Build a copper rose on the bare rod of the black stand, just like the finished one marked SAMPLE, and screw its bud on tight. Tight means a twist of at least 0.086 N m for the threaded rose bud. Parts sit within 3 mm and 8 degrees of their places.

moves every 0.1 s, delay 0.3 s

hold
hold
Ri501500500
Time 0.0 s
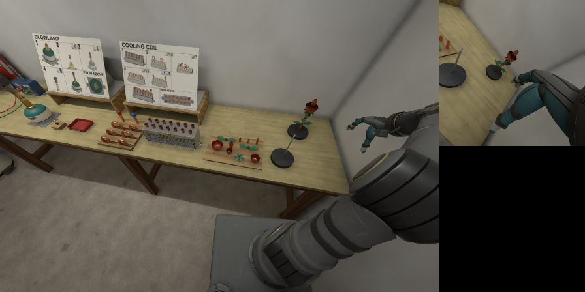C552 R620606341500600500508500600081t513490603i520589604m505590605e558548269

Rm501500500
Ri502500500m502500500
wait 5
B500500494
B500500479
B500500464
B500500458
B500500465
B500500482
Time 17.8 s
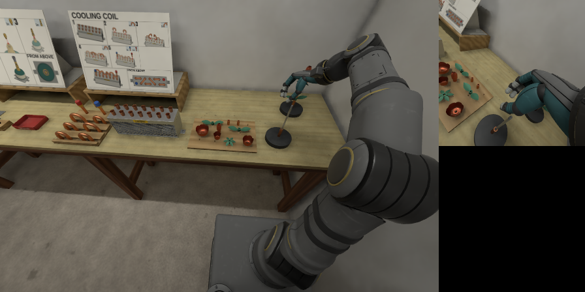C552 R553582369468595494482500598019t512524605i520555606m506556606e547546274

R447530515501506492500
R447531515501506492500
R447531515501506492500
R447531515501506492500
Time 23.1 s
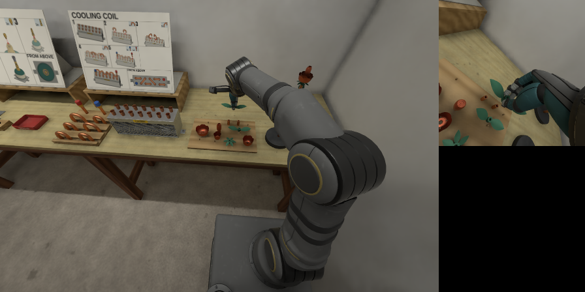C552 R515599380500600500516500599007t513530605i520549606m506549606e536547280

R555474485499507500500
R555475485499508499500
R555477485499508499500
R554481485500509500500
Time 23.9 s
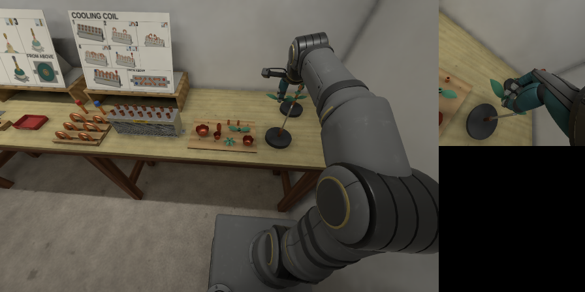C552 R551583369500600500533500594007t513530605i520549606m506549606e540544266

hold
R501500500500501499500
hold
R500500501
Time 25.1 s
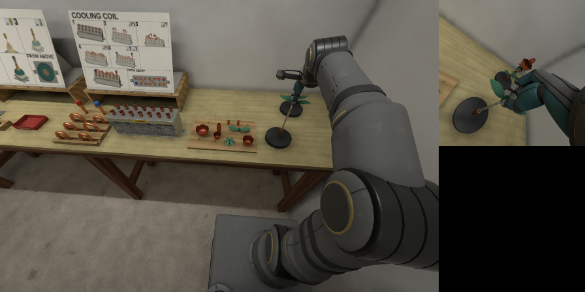C552 R562583366501600502541498591007t513530605i520549606m506549606e540544264

R500503500
R501504500
hold
hold
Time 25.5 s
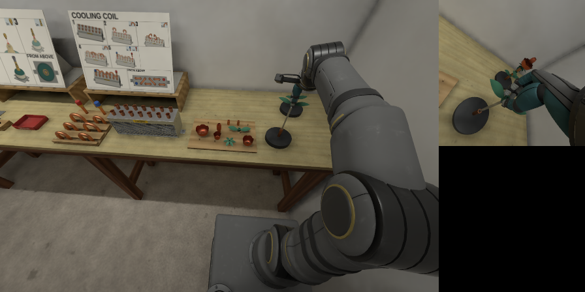C552 R561585366502600503541497591007t513530605i520549606m506549606e540544263

Rt500508498i499495498
hold
hold
R501505500502500505500
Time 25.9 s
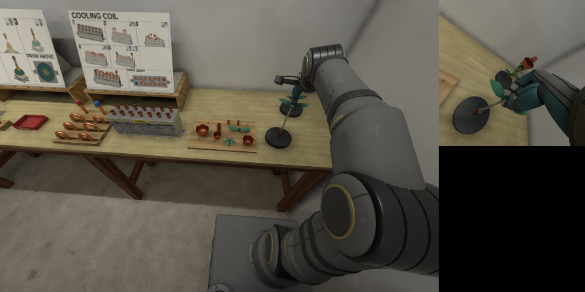C552 R562586366502600503541497591007t513530605i520549606m506549606e540544263

R502512500504500509500
R503520499505500515500
R503525499506500518500
R503528499507500520500
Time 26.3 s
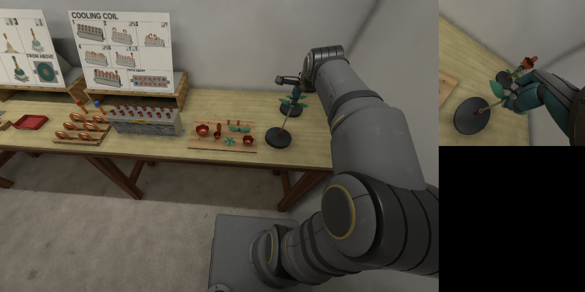C552 R562587366499600504541497591007t512530605i520548605m506549606e540544262

R503529499507500520500
R503531500506500516500
R502533500504500510500
R501536500502500505500
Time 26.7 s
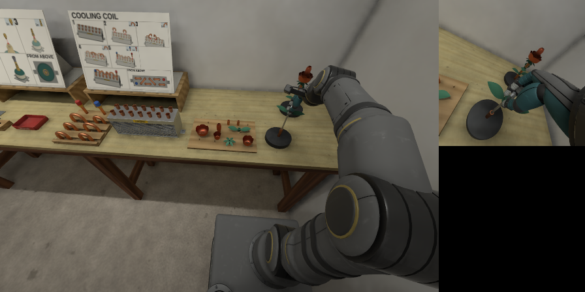C552 R562595366478597511542499591007t512530605i520548605m506549606e540544261

R500536500
R500530500t502509498m500495498
R500521500
R500512500
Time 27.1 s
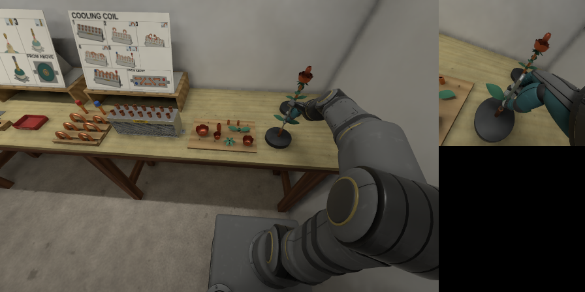C552 R562607366466593516542500591007t511530605i520548605m506549606e542544263

hold
hold
hold
Rt502507498i500497499m499496498
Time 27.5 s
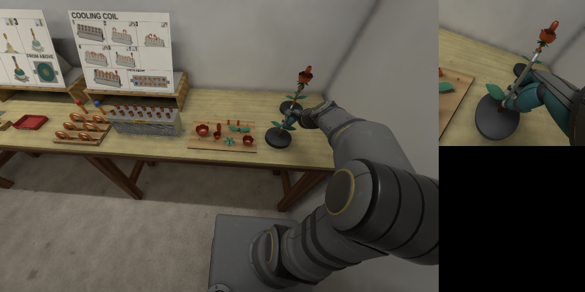C552 R562614366466593516542500591007t512530605i520548605m506549606e542544266

Rt501502500i500499500m500499500
Rt500499500i500501500m500501500
Rt500499500
Rt500498500i499502500m500502500
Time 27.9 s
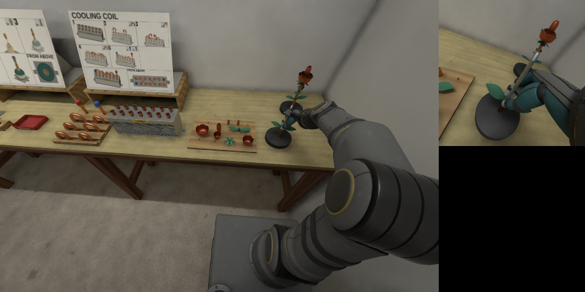C552 R562614366466593516542500591007t512530606i520549605m505550606e542544266

Rt500498500i500503500m500503500
Rt500494500i500506500m500506500
Rt500493499i500507500m500507500
Rt501495499i500504500m500503500
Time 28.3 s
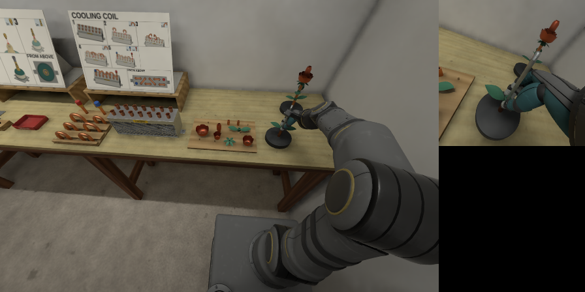C552 R562614366466593516542500591011t512527606i520551606m506552606e542544266

Rt501498499m500500499
hold
Rt500501500
hold
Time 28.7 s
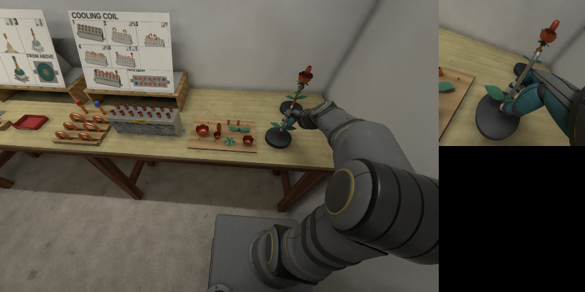C552 R562614366466593516542500591023t513521605i520557606m506557606e542544266

hold
Rt500506500i500494500m500496501
hold
Rt500506500i500494500m500495500
Rt500506500i500494500m500494500
Rt500505500i500494500m500494500
Rt500501499m500499499
Rt500506498i499497499m499497498
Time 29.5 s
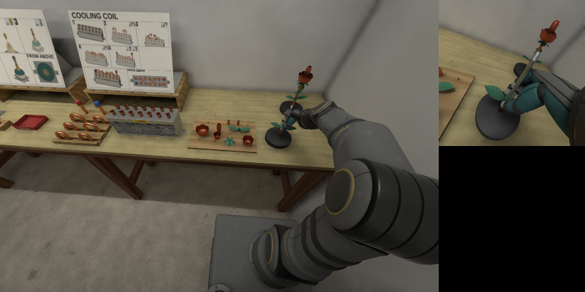C552 R562614366466593516542500591012t513527605i520551606m506552606e542544266

Rt501509497i499497498m499496498
Rt501508497
Rt501506499m500497499
hold
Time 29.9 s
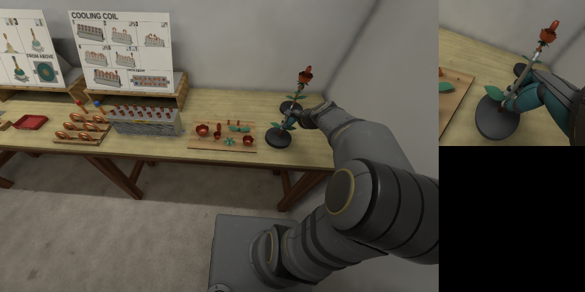C552 R562614366466593516542500591008t513528605i520548606m506550606e542544266

hold
R500500500500502500500t500506498
R500500500500504500500
R500500500500506500500
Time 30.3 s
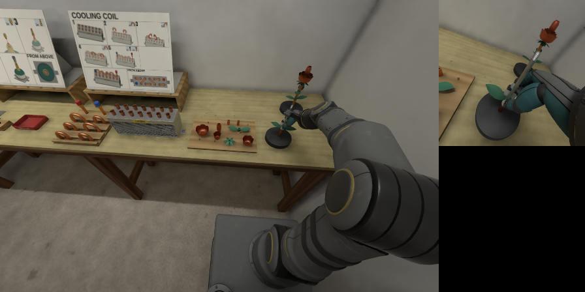C552 R562614366466593516542500591007t513529605i520548606m505550606e542544266

R500499501500506500500
hold
R500500501500502500500
R500500500
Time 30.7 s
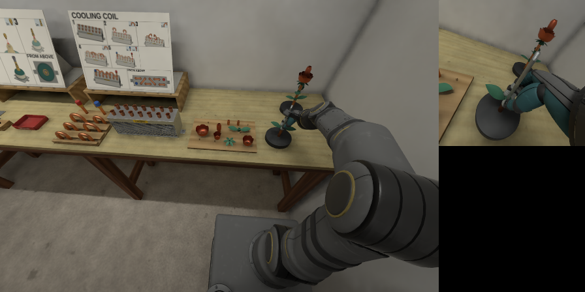C552 R562614366466593517544500590007t513530605i520549606m505550606e542544265

hold
hold
Rt501504499i500498499m500498499
Rt500501500i500499500m500499500
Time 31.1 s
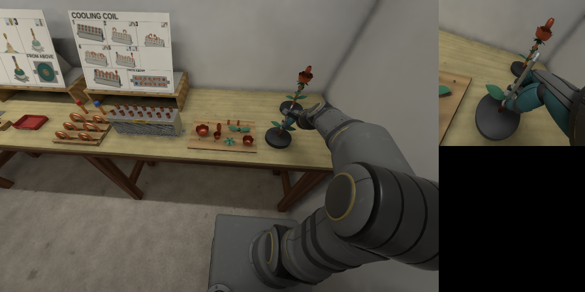C552 R562614366467593518548500587007t512529605i520548605m505550606e542544265

Rt500499500i500501500m500501500
Rt500499500i500501500m500501500
Rt500498500i500502500m500502500
Rt500498500i500503500m500503500
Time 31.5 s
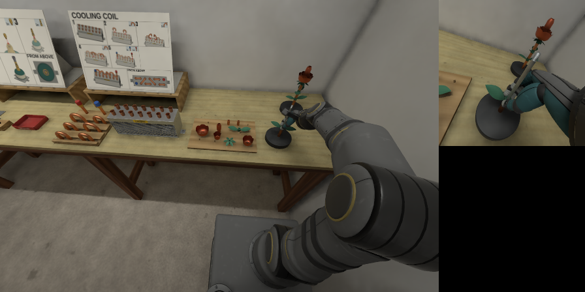C552 R562614366467593518549500587008t512529605i520549605m505550606e542544264

Rt500495500i500506500m500505500
Rt500495500i500506500
hold
hold
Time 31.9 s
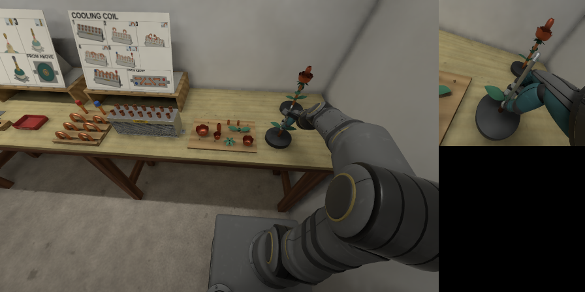C552 R562614366467593518548500587012t512527605i520550606m505552606e542544264

hold
hold
hold
Rm500500499
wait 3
R501487500
R501472500
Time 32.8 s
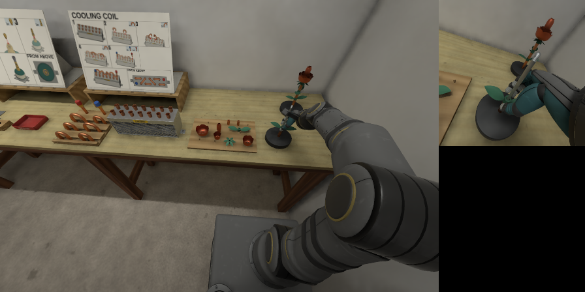C552 R562614366467593518548500587022t512522605i520557606m505557605e542544264

R501455500
R500447500
R500442501
R498443502
R489450507498497497500
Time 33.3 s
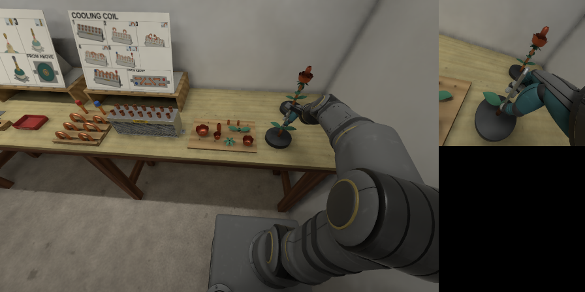C552 R562606366467593518548500587022t512522605i520557606m505557605e541544262

R476462513497494494500t501501500i500499500m500499500
R462486519496490491500
R455511523495488490500
R453530524495488489500
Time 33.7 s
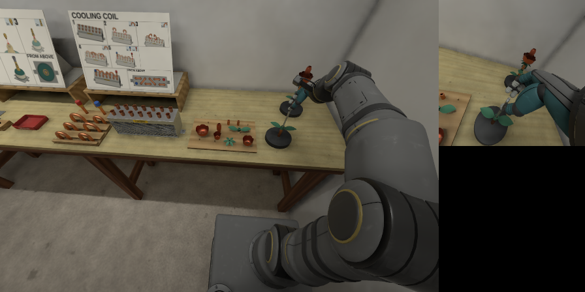C552 R561586366468593518548500588022t512522605i520557606m505557605e540544260

R455540523496488489500
R457544521497489489500
R458546520497489490500
R459547520498489490500
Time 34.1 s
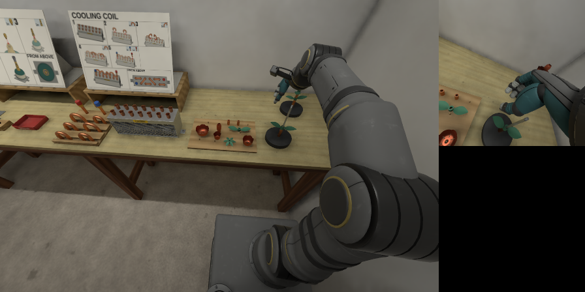C552 R549585372476597510538500593021t513523605i520556606m505556605e540544266

R460547520498490490500
R464542517499491491500
R471534514499493493500
R483520508500495496500
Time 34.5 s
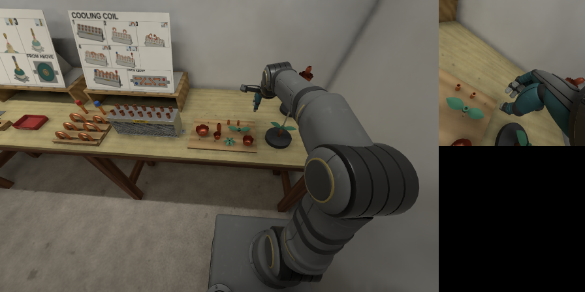C552 R534601380488599503525500597021t513523605i520556606m505556605e539546276

R493509504
R498502501500499499500
hold
hold
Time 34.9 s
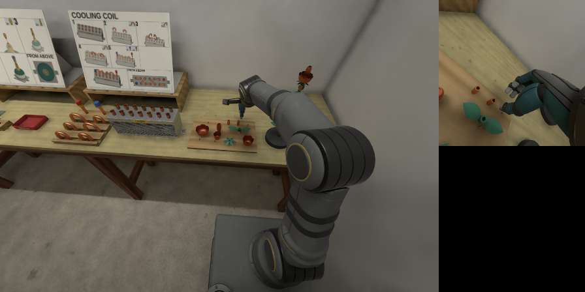C553 R522615385499600500515500599021t513523605i520556606m505556605e536549285

R500508500
R499516500
R498522500
R498522500
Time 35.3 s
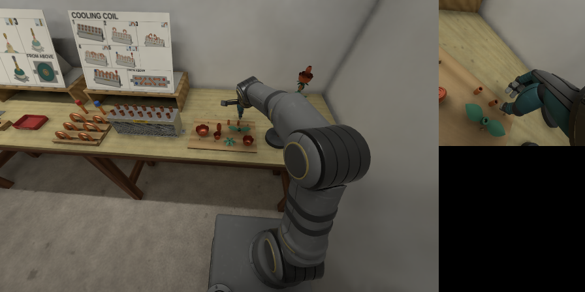C552 R521616386500600500513500599021t513523605i520556606m505556605e536549285

R498520500
R500517500
R500510500
hold
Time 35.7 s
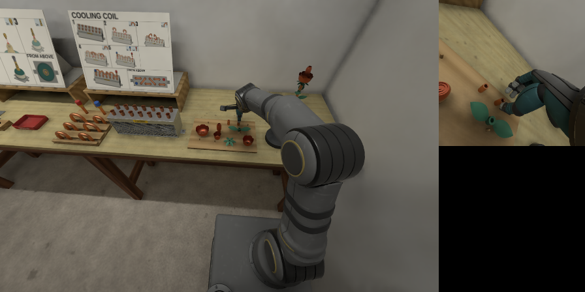C552 R520623386500600500513500599021t513523605i520556606m505556605e535550287

hold
R501500500t500504500i500496500m500498501
Rt500506500i500494500m500495501
Rt500506500i500494500m500495500
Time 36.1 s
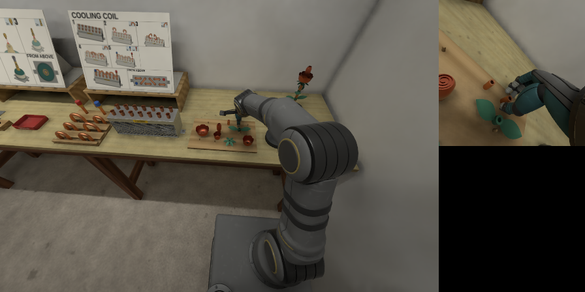C552 R520627386500600500513500599021t513523605i520556606m505556605e535550289

Rt500506499i500494499m500494499
Rt500506499i500494499m500494499
Rt500505500i500494500m500494500
Rt500502499i499500500m500499499
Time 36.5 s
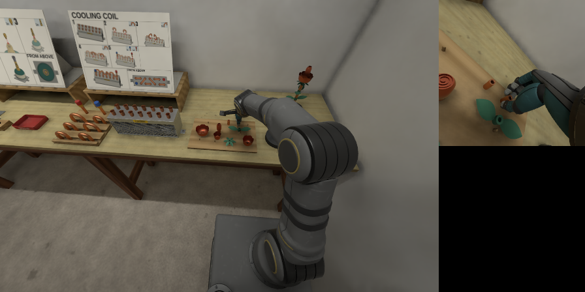C552 R520627386500600500513500599011t513528605i520551606m505552606e535550289

Rt500506497i498499498m500498498
Rt501508497i499499498
Ri499496499m500497499
Rt500507498
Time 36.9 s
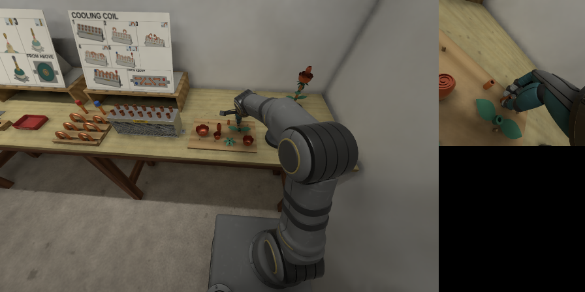C552 R520627386500600500513500599005t513530605i521547606m505548606e535550289

Rm500496498
hold
hold
R501493500
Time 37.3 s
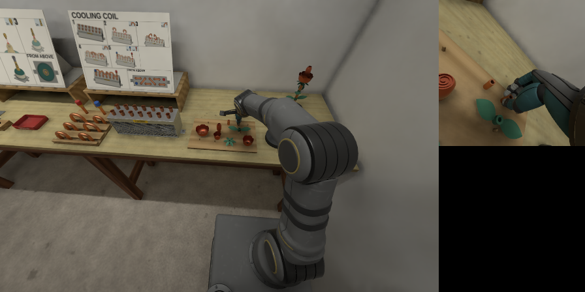C552 R520627386500600500513500599004t513531604i520548605m505549605e535550289

R501484500
R501470499
R504460499
R511452496
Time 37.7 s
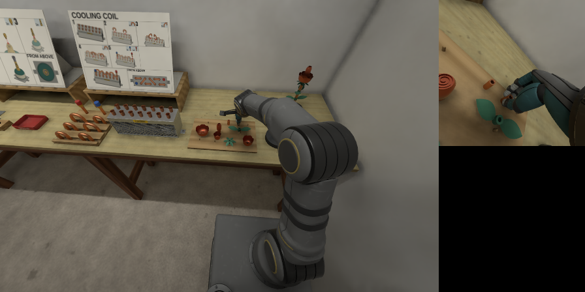C552 R520627386500600500513500599004t513531604i520547606m506548605e535550288

R520450491
R530452486
R538456483
R542460481
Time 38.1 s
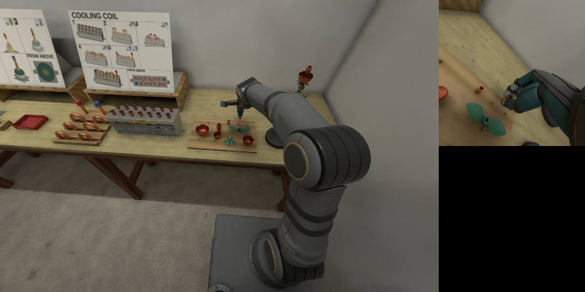C552 R521614385500600500513500599004t513531604i520547606m506548605e536548284

R544462480
R544463480
R544463480
R545467480
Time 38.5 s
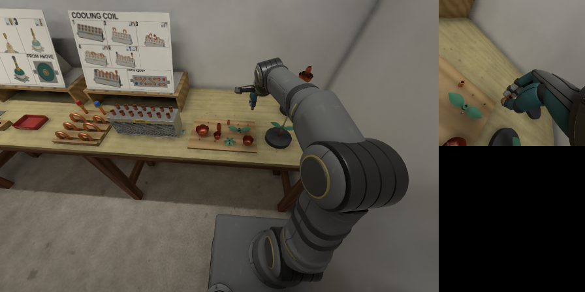C552 R533598380500600500513500599004t513531604i520547606m506548605e539545275

R545472480
R543481481
R538489483
R525495489
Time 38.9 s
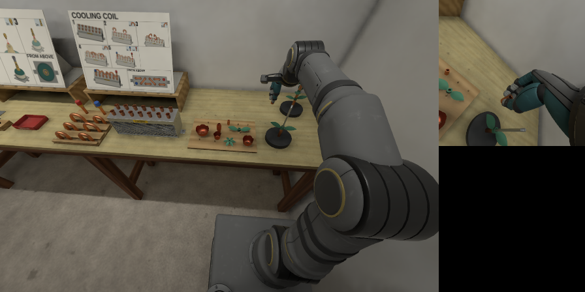C552 R548585373500600500513500599004t513531604i520547606m506548605e540544268

hold
hold
hold
R500504500502500503500
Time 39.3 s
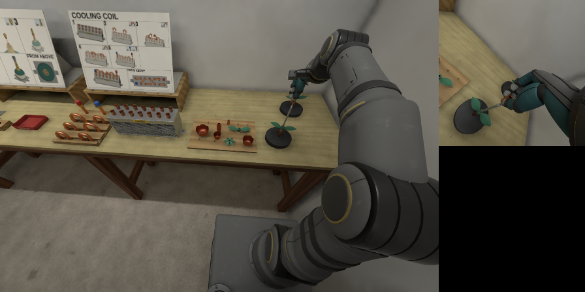C552 R561580366500600500513500599004t513531604i520547606m506548605e541544265

R499507500504500504500
R500508499504500504500
R500507500503500503500
R500505500
